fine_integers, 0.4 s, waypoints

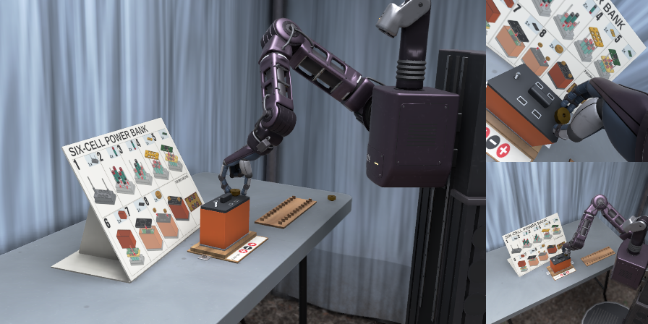R 449 -18 125, 0 -1 -100, 89 -46 0, 28, tips 13 19 105, 20 59 105, 5 60 105, -8 33 54, -18 33 48. Base. Camera 561 1273 505, -10 -97 -23, -100 9 3
44887,-1761,12521,26783,16351,-100,2798,1274,1887,10474,2007,5938,10480,471,5952,10531,-803,3304,5351,-1784,3321,4849,0,0,0

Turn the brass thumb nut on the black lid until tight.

45068,-1979,12521,17926,25832,45,2688,1298,1891,10486,2005,5946,10478,571,5952,10531,-812,3410,5533,-1767,3255,4958,0,33,1
